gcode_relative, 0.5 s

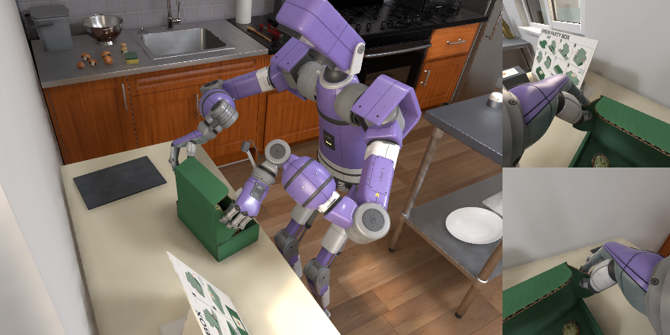R 546 -133 1024, 42 39 -82, 68 -73 0, 0, tips 16 40 124, 27 52 125, 4 52 125, -12 52 120. L 537 115 1026, 44 -37 -82, -64 -77 0, 0, tips 14 -42 124, 21 -54 125, 4 -53 126, -13 -53 122. Base. Camera 950 753 1772, -49 -63 -60, -81 58 5

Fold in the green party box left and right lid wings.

T1 G91 G1 X-2.4 Y6.3 Z0.5 A-0.1 B-0.2 C-5.2 S0.0
T1 M100 (index) -0.2 -1.5 -1.3
T1 M100 (ring) -0.7 1.2 0.5
T2 G91 G1 X-2.1 Y-6.4 Z0.1 A0.0 B-0.3 C5.1 S0.5
T2 M100 (thumb) 0.3 1.1 0.5
T2 M100 (index) -0.5 1.1 -0.5
T2 M100 (middle) -0.5 -1.5 -0.3
T2 M100 (ring) -0.1 -0.1 0.6
